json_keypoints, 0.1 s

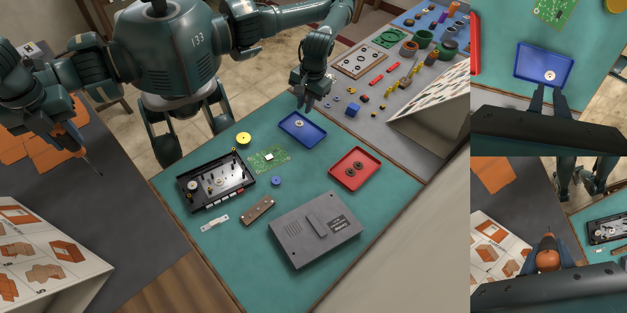R 291 -295 250, -3 0 -100, -3 100 0, 32. L 291 318 83, 0 1 -100, -93 -37 0, 18. Base. Camera 756 -77 676, -53 18 -83, 39 92 -5
{"right": {"points": [294.7, -294.6, 370.0, 292.0, -320.6, 250.1, 290.6, -269.1, 250.0]}, "left": {"points": [290.9, 317.1, 202.5, 273.3, 311.0, 82.5, 308.9, 325.2, 82.6]}, "base": [0.0, 0.0, 0.000]}

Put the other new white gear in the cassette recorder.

{"right": {"points": [294.9, -294.4, 370.4, 291.8, -304.9, 250.5, 291.2, -284.4, 250.4]}, "left": {"points": [291.9, 312.2, 182.5, 274.1, 306.1, 62.5, 309.7, 320.3, 62.6]}, "base": [-0.2, 0.0, 0.000]}
